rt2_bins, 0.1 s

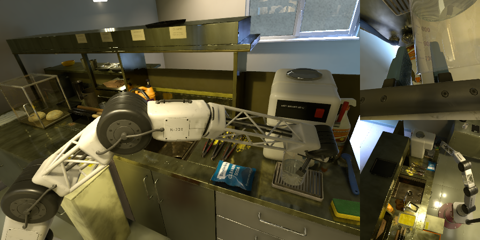R 618 -989 1033, 58 -16 -80, 32 94 5, 31. Camera -130 -727 1620, 81 32 -49, 31 -94 -11

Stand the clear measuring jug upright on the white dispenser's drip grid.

0 128 128 128 128 128 128 140
